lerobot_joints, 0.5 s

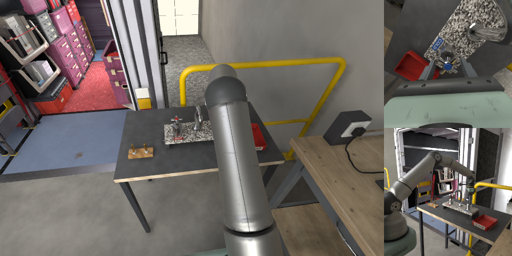R joints -4 50 -22 69 19 64 27, 679 -89 143, 0 0 -100, 72 69 0, 62. Torso joints 541. Base. Head -8 44. Camera 14 138 736, 71 -11 -70, -15 -99 0
{"j1.pos": -4.2, "j2.pos": 49.7, "j3.pos": -22.0, "j4.pos": 69.5, "j5.pos": 18.6, "j6.pos": 64.1, "j7.pos": 27.3, "grip.pos": 57, "t1.pos": 541.0, "forward.pos": 0.0, "left.pos": 0.0, "turn_left.pos": 0.0, "pan.pos": -8.4, "tilt.pos": 44.1}

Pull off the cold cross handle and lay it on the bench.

{"j1.pos": -4.3, "j2.pos": 49.1, "j3.pos": -22.0, "j4.pos": 70.1, "j5.pos": 18.5, "j6.pos": 63.8, "j7.pos": 27.3, "grip.pos": 0, "t1.pos": 541.0, "forward.pos": 0.0, "left.pos": 0.2, "turn_left.pos": 0.0, "pan.pos": -8.5, "tilt.pos": 44.1}
